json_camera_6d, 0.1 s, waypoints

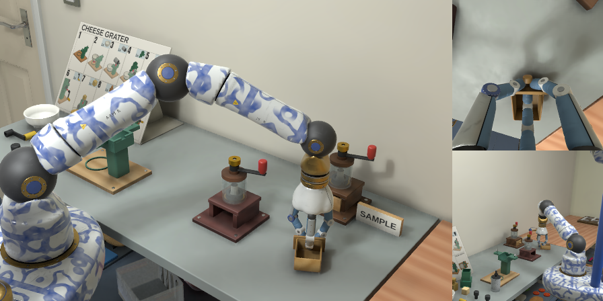R 185 197 1350, 0 88 48, 78 30 -55, 10, tips 0 -13 146, 11 7 146, -12 7 146. Base. Camera 1708, 0 -88 -47
{"arm": {"position": [0.185, 0.197, 1.350], "rotation": [0.627, -0.370, 0.686, 0.779, 0.301, -0.550], "gripper": 0.010, "thumb": [0.000, -0.013, 0.146], "index": [0.011, 0.007, 0.146], "middle": [-0.012, 0.007, 0.146]}, "base": [0.000, 0.000, 0.000]}

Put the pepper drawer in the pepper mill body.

{"arm": {"position": [0.175, 0.193, 1.336], "rotation": [0.556, -0.395, 0.731, 0.831, 0.267, -0.488], "gripper": 0.000, "thumb": [0.000, 0.000, 0.139], "index": [-0.007, -0.004, 0.135], "middle": [0.006, -0.003, 0.134]}, "base": [0.000, 0.000, 0.000]}
